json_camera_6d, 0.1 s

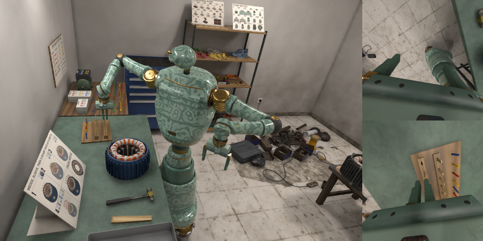R -522 -20 1581, -11 87 48, -95 6 -31, 10. L 168 212 1156, -11 86 50, -86 -33 38, 110. Base. Camera 1772, 11 -86 -49
{"right": {"position": [-0.522, -0.020, 1.581], "rotation": [0.297, 0.492, -0.818, -0.949, 0.055, -0.311], "gripper": 0.010}, "left": {"position": [0.168, 0.212, 1.156], "rotation": [-0.489, 0.386, -0.782, -0.865, -0.332, 0.376], "gripper": 0.110}, "base": [0.000, 0.000, 0.000]}

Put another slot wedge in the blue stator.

{"right": {"position": [-0.533, 0.001, 1.604], "rotation": [0.321, 0.491, -0.810, -0.941, 0.068, -0.332], "gripper": 0.010}, "left": {"position": [0.168, 0.213, 1.156], "rotation": [-0.489, 0.387, -0.782, -0.865, -0.331, 0.377], "gripper": 0.110}, "base": [0.000, 0.000, 0.000]}
